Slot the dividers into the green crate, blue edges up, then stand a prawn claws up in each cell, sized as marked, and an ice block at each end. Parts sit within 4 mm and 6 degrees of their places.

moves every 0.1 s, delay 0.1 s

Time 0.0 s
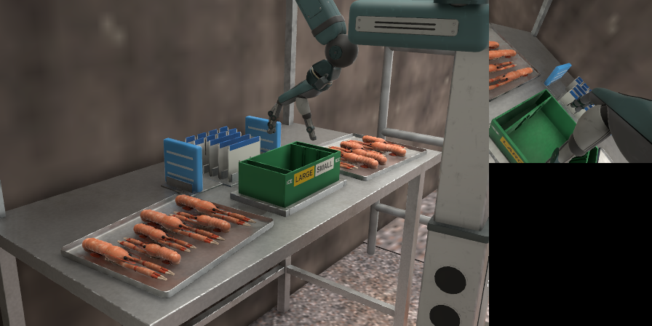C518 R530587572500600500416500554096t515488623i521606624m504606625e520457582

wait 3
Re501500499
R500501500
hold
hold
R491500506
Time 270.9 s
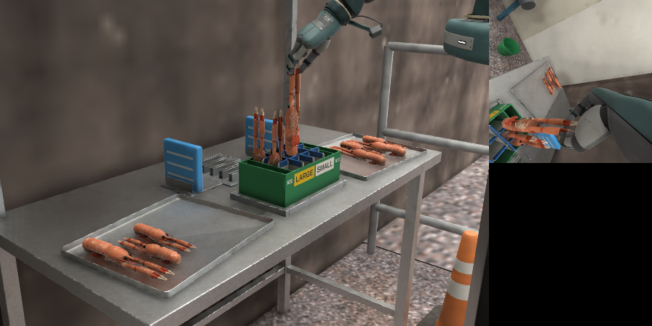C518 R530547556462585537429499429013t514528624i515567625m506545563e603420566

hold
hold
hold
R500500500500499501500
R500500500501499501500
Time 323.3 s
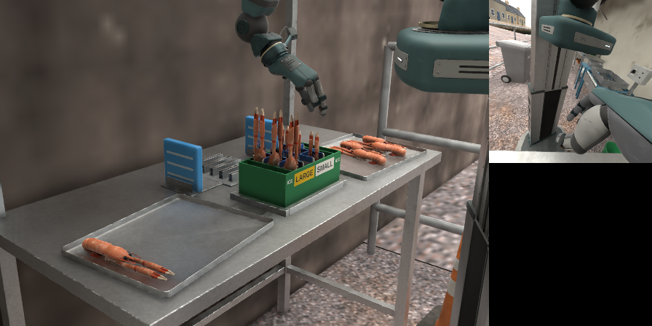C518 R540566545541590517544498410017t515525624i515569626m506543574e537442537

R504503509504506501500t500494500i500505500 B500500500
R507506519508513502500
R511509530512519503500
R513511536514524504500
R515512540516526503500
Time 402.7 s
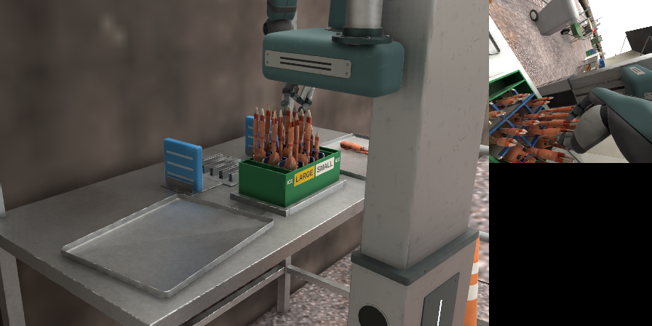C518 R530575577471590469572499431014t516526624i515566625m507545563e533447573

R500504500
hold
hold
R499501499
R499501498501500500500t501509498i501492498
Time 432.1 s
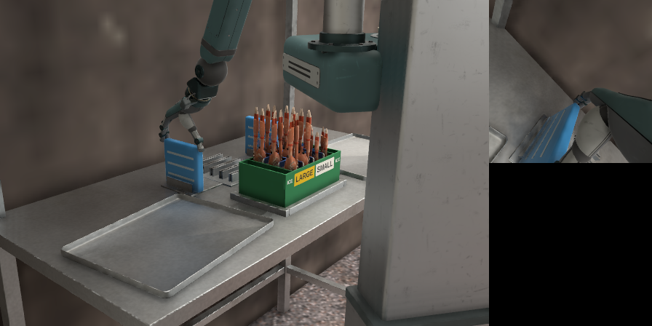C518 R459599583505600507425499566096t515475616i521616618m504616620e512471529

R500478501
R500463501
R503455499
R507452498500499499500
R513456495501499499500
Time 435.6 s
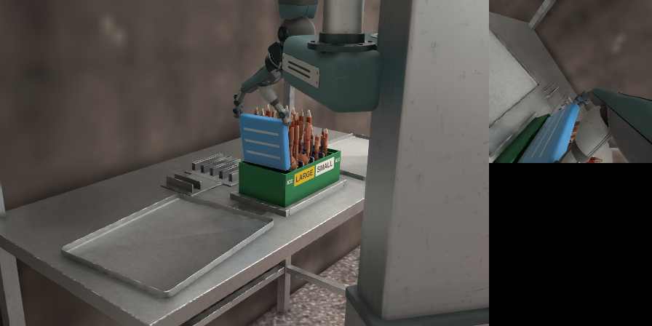C518 R510575554515597518422500563096t515475617i522616618m505616620e532435520

R501504500
hold
R500499499500500500500
hold
R500501500t497517505i500481506m500489502
R501509501t497528508i500474507m500485503
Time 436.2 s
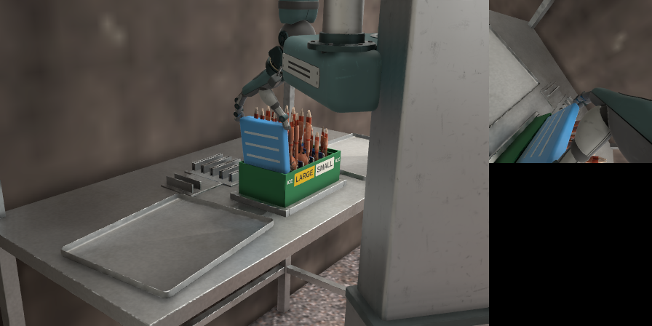C518 R510576554515597518423500563096t517475617i521616618m505616620e532437522

R503518503501499499500t497529508i499472507m500484503
R503525505502499499500t497529508
R503528505t496530508
R503529503
R502527501t495530508i501473507
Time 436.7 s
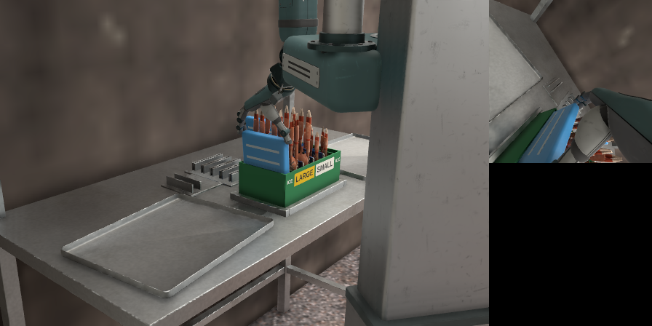C518 R512588556516597520423500564096t518476617i520616618m504615621e528450530

R501520501501500500500
R501513500
R500509500t494529507
R500508500t498523507i501479506m500489502
Rt498507503i500493503m500496501
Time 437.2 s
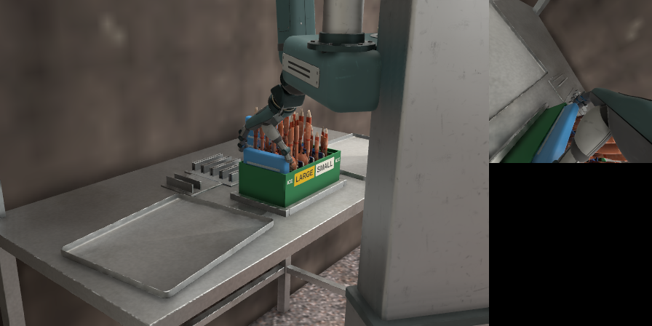C518 R512598557516597520423500564096t517476617i521616618m505615621e526458534

Rt497499499i500501499m500501499
R500500499t502496498i500503498m500503498
Rt499495497i500504497m500504496
Rt499493494i501507494m500508492
Rt498496496i501505495m500507494
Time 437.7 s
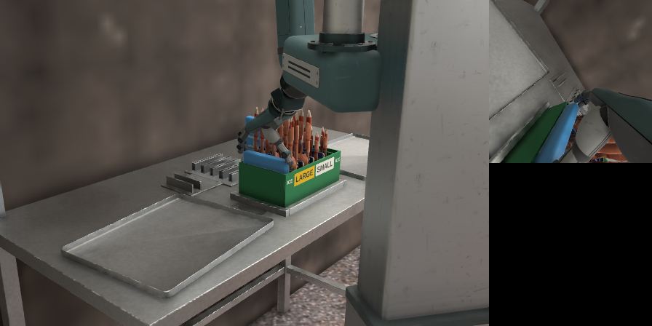C518 R512599557516596520423500564096t517471614i521620615m505620617e526459534

Rt499499499i500503498m500504497
R500498500
R500487500t499501501i500499501
R500474500
R500464500
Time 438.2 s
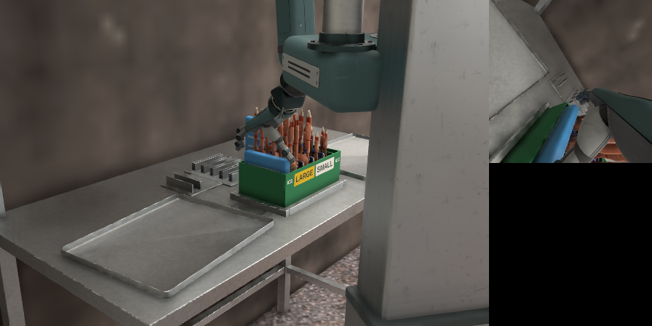C518 R512595557516596521423499563096t515469612i521624612m505625613e528453532

R500458500
R500456500
R500457500
R501464500
R501473500
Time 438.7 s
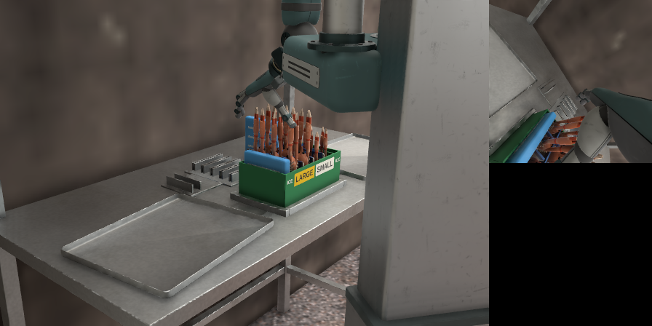C518 R512572557516596521423499563096t515469612i521623612m505625613e536432519

R500486501
hold
R500500500
hold
hold
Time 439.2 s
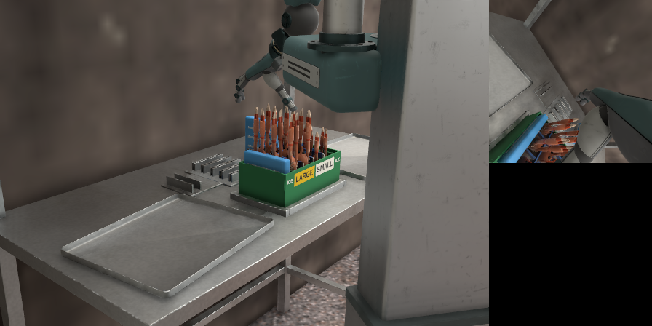C518 R512567557516596521423500563096t515469612i521623612m505625613e537429516

hold
hold
hold
hold
B500500498
B500500491
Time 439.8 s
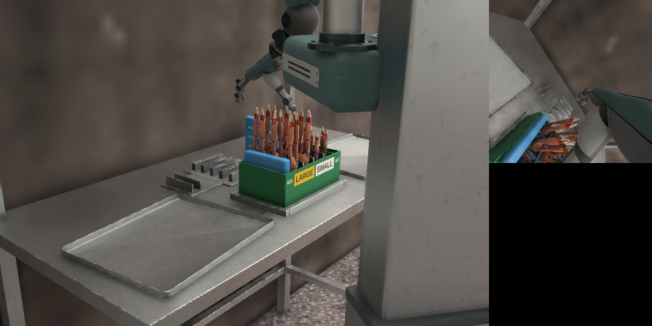C518 R512567557516596521423500564096t515469612i521623612m505625613e537429516

B499500480
R501500500 B499500469
B499500459
B499500450
B498500442
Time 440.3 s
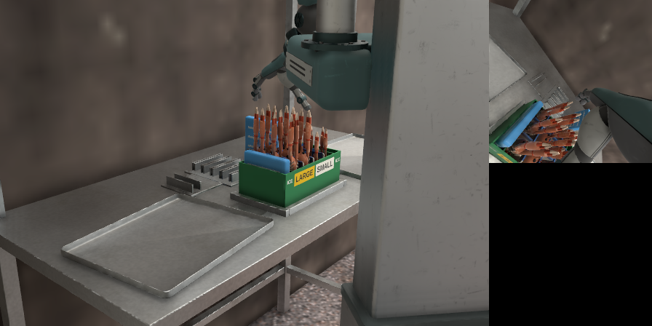C518 R526567563519596518431500573096t515469612i521623612m505625613e546429519

R501500500 B497500436
B497500430
B498500425
B498500421
R501500501 B497500420
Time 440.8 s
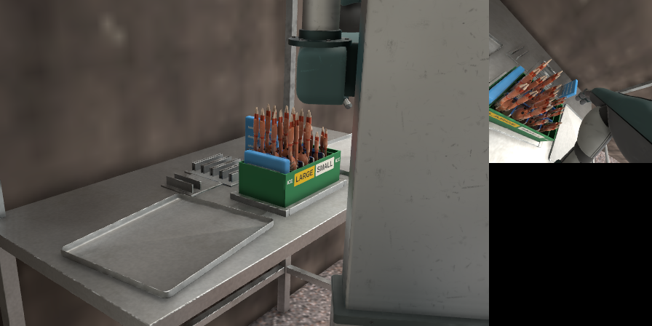C518 R557567569523596513453500588096t515469612i521623612m505625613e564429522

B497500420
B497500420
R500500500 B498500422
B498500426
B498500432
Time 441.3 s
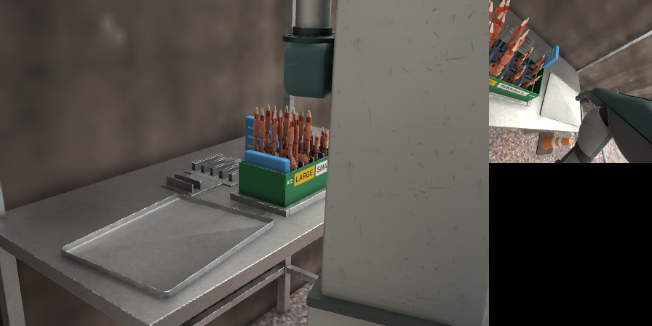C518 R591567567526596505481500598096t515469612i521623612m505625613e585429519

B498500438
B498500445
R500500500 B498500453
B498500462
R499500500 B499500473
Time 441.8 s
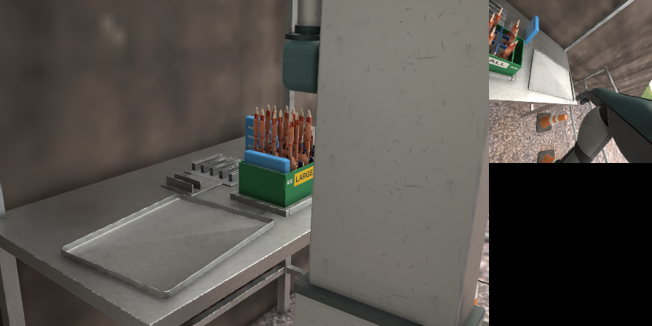C518 R613567559526596500500500600096t515469612i521623612m505625613e597429514

B500500483
R499500500
B505500499
B515500502
R501500501 B526500502
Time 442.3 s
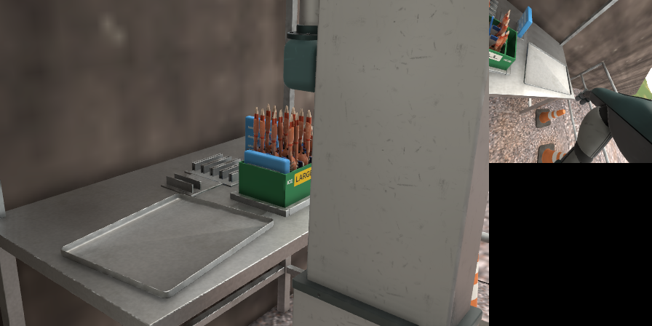C518 R617567559527596500503499600096t515469612i521623612m505625613e601429515

B537500502
B546500502
B554500502
B559500502
B564500502
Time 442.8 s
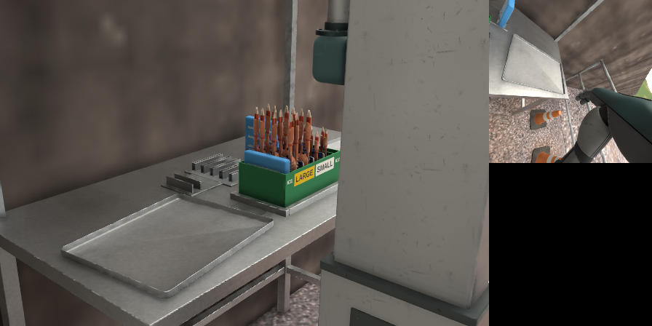C518 R634567579526596500503499600096t515469612i521623612m505625613e617429534

B567500502
B567500502
B567500502
B564500502
B559500502
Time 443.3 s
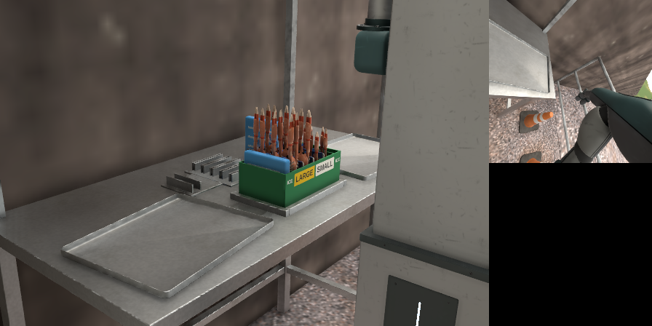C518 R657567607526597500502500600096t515469612i521623612m505625613e640429562

B552500501
B544500501
B536500501
B526500501
B515500500
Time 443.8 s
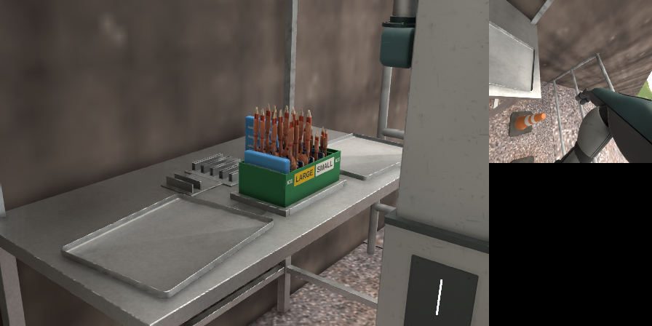C518 R671567624526597500502500600096t515469612i521623612m505625613e654429579

hold
hold
hold
hold
hold
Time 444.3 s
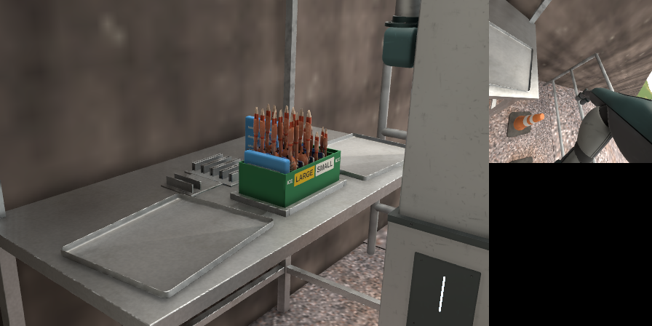C518 R672567625526596500502500600096t515469612i521623612m505625613e655429580

hold
hold
hold
hold
R493502510500498501500t500499498i500504496m500503497
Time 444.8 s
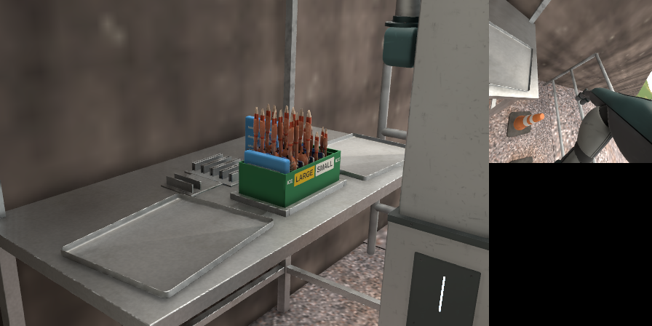C518 R672567625526596500502500600096t515469612i521623612m505625613e655429580

R484504520500496501500t500495494i500506494m500505495
R475506529500493501500
R467507535500492502500i500503498
R461507536500491502500
R458507534500491502500
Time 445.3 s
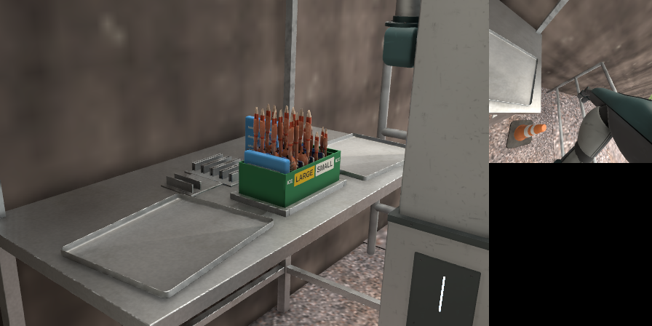C518 R658570640523597503489500599096t515464606i521630607m505630608e648434587

R455507533501491502500
R454507530501492502500
R452507527500492503500
R450506525500492503500
R449506522500492502500
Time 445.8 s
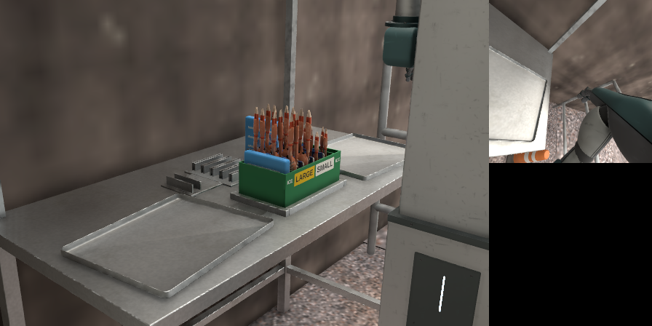C518 R634574656519598506474499597096t515464606i521630607m505630608e635440594

R448506519500492502500
R447506516500492502500
R446506514500492502500
R445506512499492502500
R445505509499492502500
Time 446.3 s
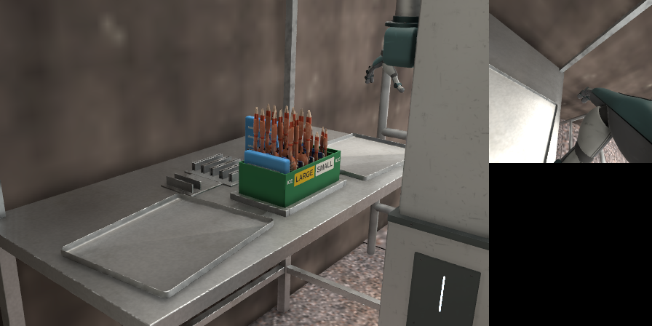C518 R606578665515599507460500591096t515464606i521630607m505630608e621447597

R444505505500492502500
R444505503500492502500
R444505500499493502500
R444504498499493502500
R445505495499493502500
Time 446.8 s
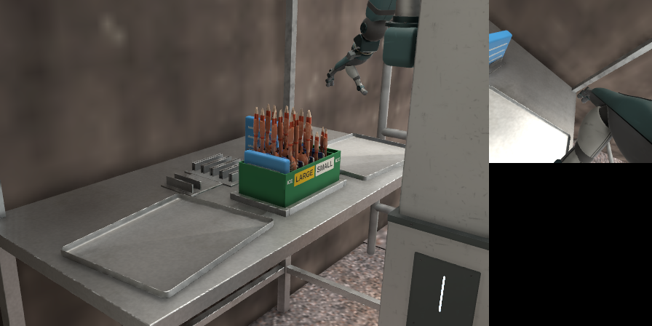C518 R576581667511599507447500585096t515464606i521630607m505630608e607454597

R445505493500493502500
R446504490500493502500
R446504488499493501500
R446504485499492501500
R447504483499493501500
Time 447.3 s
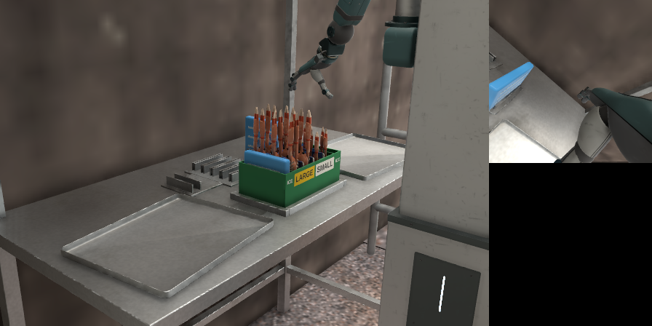C518 R548583662508599506436500576096t515464606i521630607m505630608e594461594

R448503481499493502500
R449504479499493502500
R451503477499493501500
R456503477499494501500
R465502481499496501500
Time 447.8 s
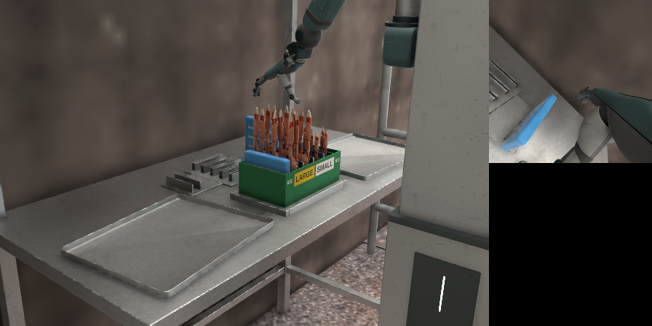C518 R521585651506600505426501568096t515464606i521630607m505630608e582467588

R475502485500497501500
R487500492500498501500
R496500497
hold
R500500499
hold
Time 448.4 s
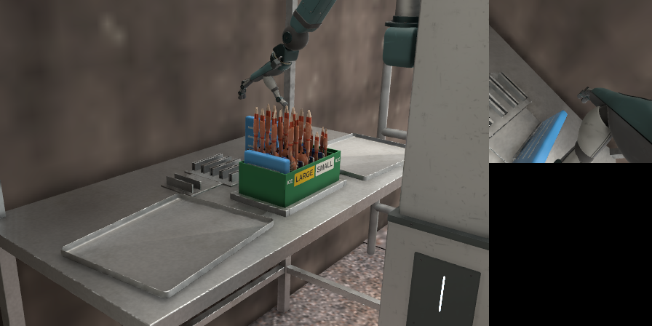C518 R515586648504600505424500566096t515464606i521630607m505630608e579469586

hold
R501510500
R502520500
R502523500500501500500
R501521500
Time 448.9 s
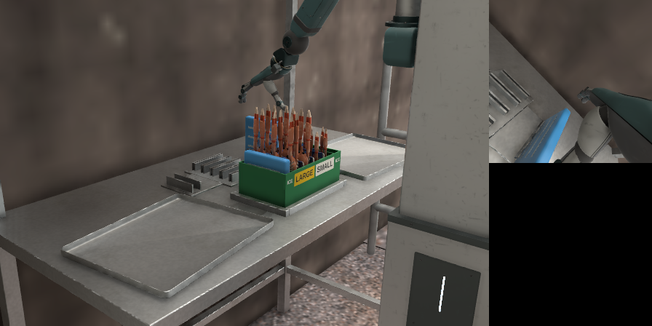C518 R515591647504600505425500566096t515464606i521630607m505630608e578474587

R501519500
R501516499
R500510499
hold
hold
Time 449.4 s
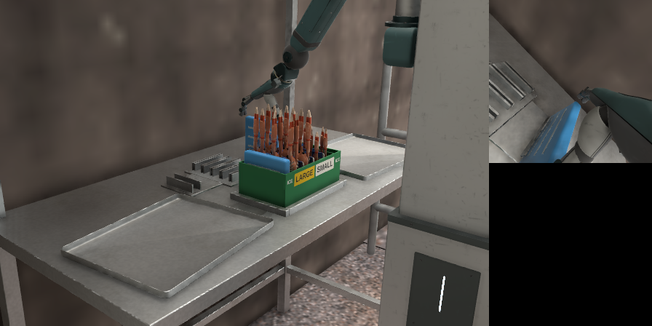C518 R515599647504600504425500566096t515464606i521630607m505630608e577480587

Rt500503504i500495504m500495504
Rt500504505
Ri500495504m500496504
Rt500503503i500496504m500496504
Rt500503503i500496504m500496504
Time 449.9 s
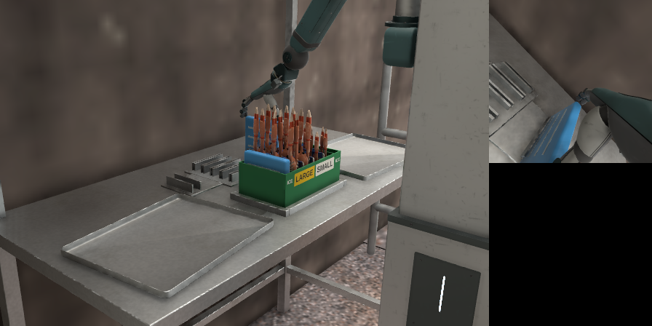C518 R515599647504600504425500566096t515468612i521624612m505625613e577480587

Rt500503502i500495504m500495504
Rt500503502i500494505m500495504
Rt500503501i500498501m500495504
R501500500500500500500t500503501m500495503
Rt500503501m500500499
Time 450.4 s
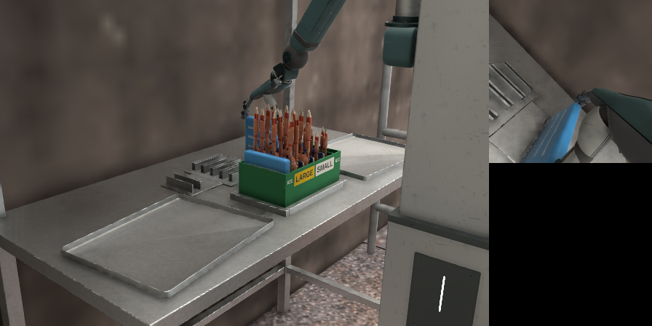C518 R515599647504600505425500566096t515473614i521620616m505618619e577480587

Rt500501501i500494503m500498500
Rt500508504i500489505m500495501
Rt500514506i500486506m500492502
Rt500516506i500487505m500493502
Rt500518507i499487506m500493503
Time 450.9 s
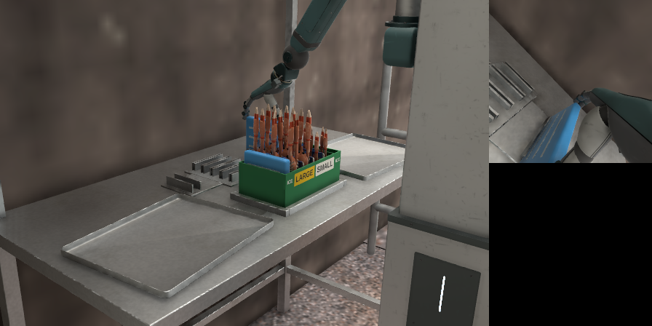C518 R515599647504600505425500566096t515475615i521616618m505616619e577479587

hold
Rt500516506i500486505m500492502
Ri500485505
hold
R500499500
R500490500
R500477500
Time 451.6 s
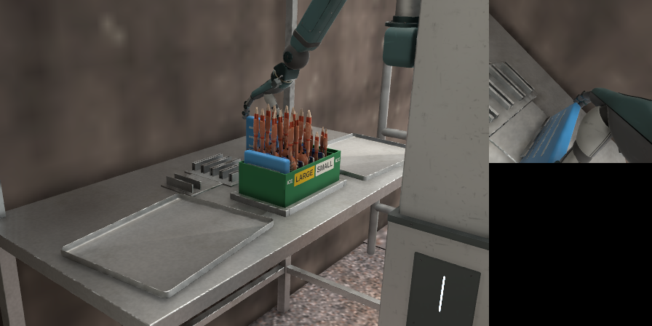C518 R515598647504600504425500566096t516476616i521617617m505617619e577478587

R500463500
R501454499
R503452494
R507455488
R515468475499500501500t498514505m500491502
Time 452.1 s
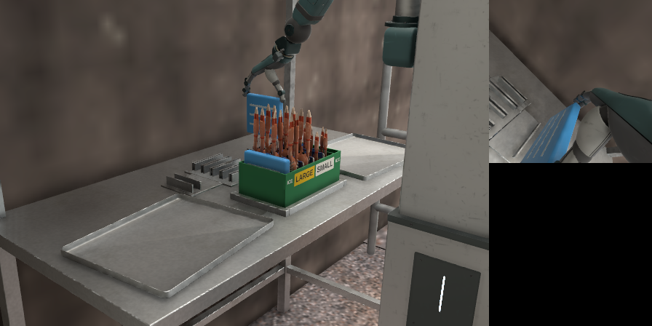C518 R517576645504600505425500566096t516476616i521617617m505617619e581459583

R522482464
R527492458
R528495457498500500500
R529496457498500500500
R530496458
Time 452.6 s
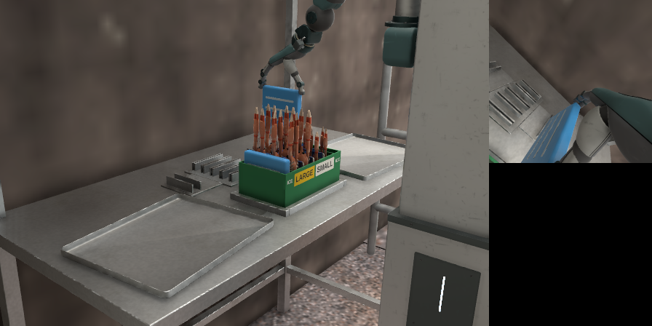C518 R530571623502600503425500566096t515476616i521617617m505617619e586442574

R531495458499500501500
R532494460
R531495462498500500500
R528498466
R519506476
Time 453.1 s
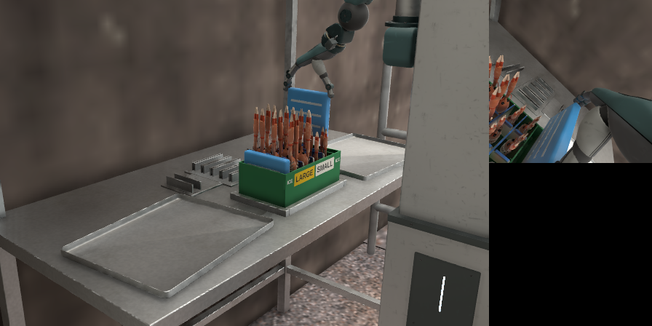C518 R547569603500600501425499566096t515476616i521617617m505617619e591432567

R510512487
R504510495
hold
hold
hold
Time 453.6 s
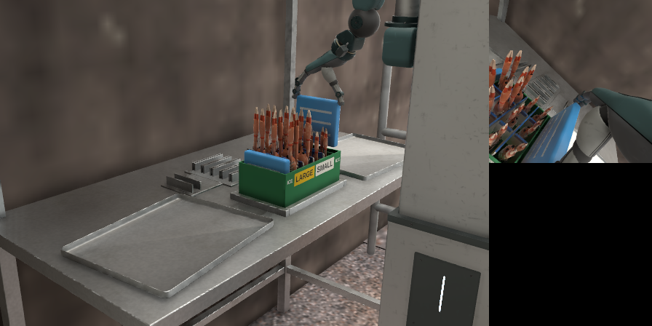C518 R549572599501600501425500566096t515476616i521617617m505617619e590434568

R499502500
R498505501
R499505500
R500504500500500500500t500513505m500490503
R500505499
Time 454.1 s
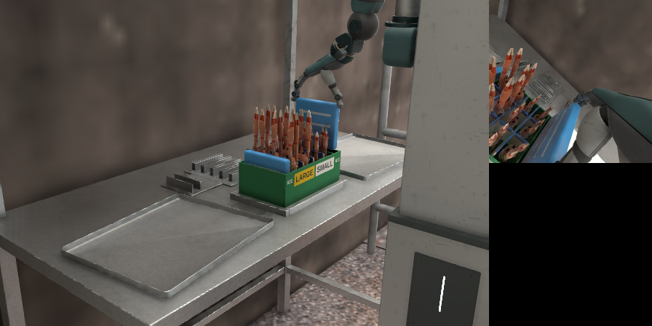C518 R549575599501600501425500566096t515476616i521617617m505617619e588436569

R500507499
hold
hold
R501499500
hold
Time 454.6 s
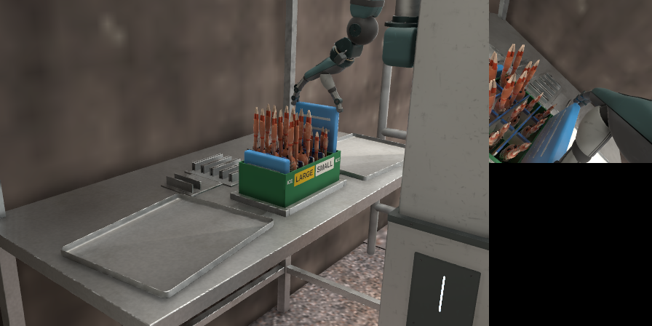C518 R549577599501600501425500566096t516476616i521617618m505616620e587438570

R500500500t498517506i499483506m500489502
R500508500t499528508i499475507m500485503
R501518500t499529508
R501525500501499500500t500530508i499475507m500485503
R500528500
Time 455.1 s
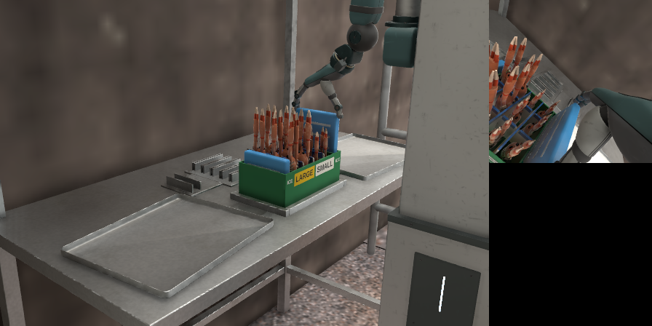C518 R549584600501600501424500565096t515476616i521616618m505616620e583444574

R501528500
R501525500
R501519499
R500513499
R500509499
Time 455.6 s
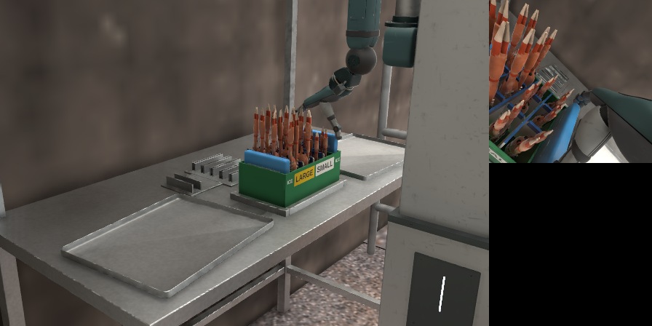C518 R549597599501600501424500565096t516476617i521616618m505616620e578456578

R500507499t500523507i500481506m500489502
R500504499t499507503i500494503m500496501
R500501500t497499499i500501499m500501499
R500499500t500497498i500503498m500503498
Rt501495496i500504496m500504496
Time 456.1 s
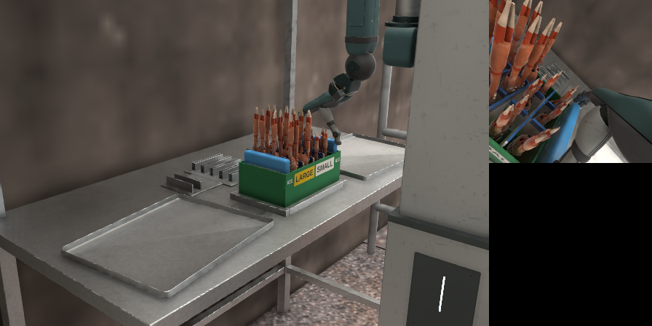C518 R549599599501600501424500565096t516474616i521619616m505618619e578458579

Rt498494495i500506495m500507494
Rt499496497i500504497
Rt499499499m500503498
R500498500
R500488500
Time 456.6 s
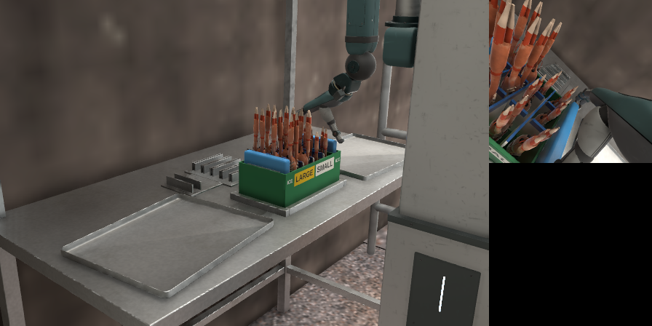C518 R549598599501600501424500565096t516469612i521624612m505625613e578458578

R501477500
R501466499
R502459501500501500500m499500500
R511459511500504500500
R521463522500507500500
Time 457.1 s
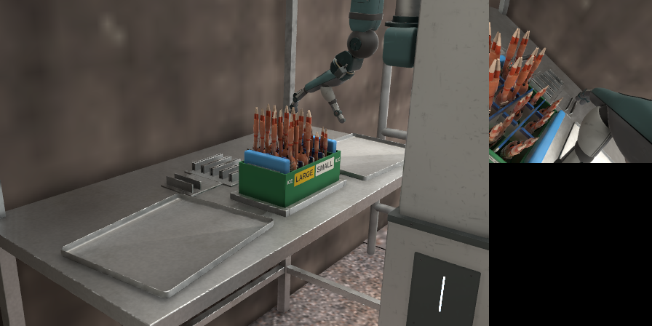C518 R551580601500600502426499567096t516469612i521624612m504625613e586441573

R528467527500510500500
R532470528499511500500
R535471526500511499500
R537471524500510499500
R537473521500510500500
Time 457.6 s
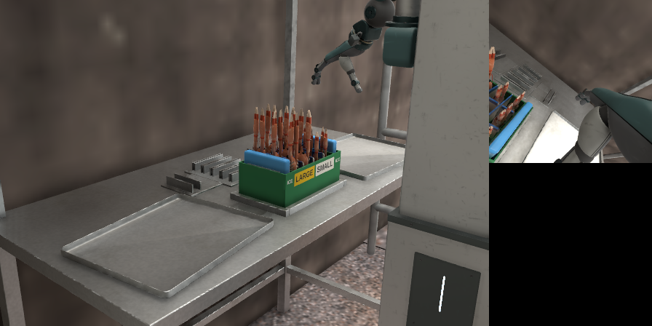C518 R567564615501600501440500580096t516469612i521624612m504625613e604427571

R536476518500510500500
R530481513500508500500
R522486509500505499500
R512493505500503499500
hold
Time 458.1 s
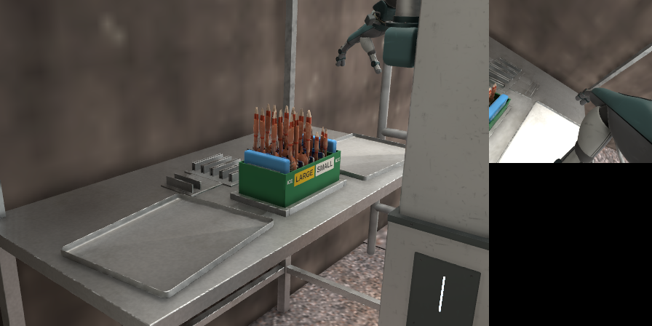C518 R580555620501600501450500587096t516469612i521624612m504625613e614421567

hold
hold
R501500500
hold
hold
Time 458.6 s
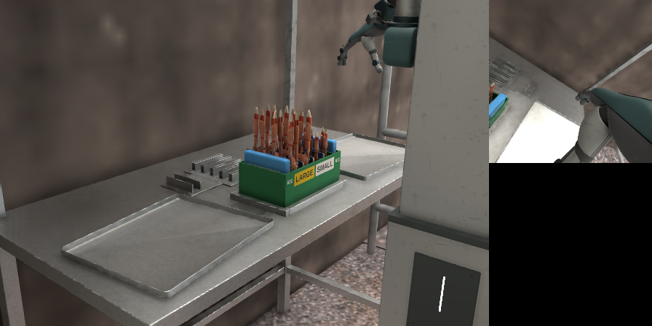C518 R581555621501600501451500587096t516469612i521624612m504625613e614421567

hold
hold
hold
hold
hold
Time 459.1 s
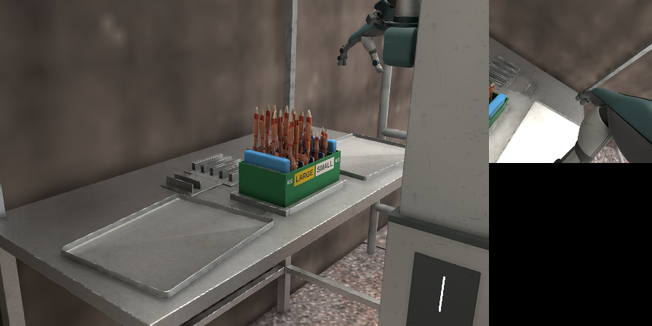C518 R581555621501600501451500587096t516469612i521624612m504625613e614421567

done
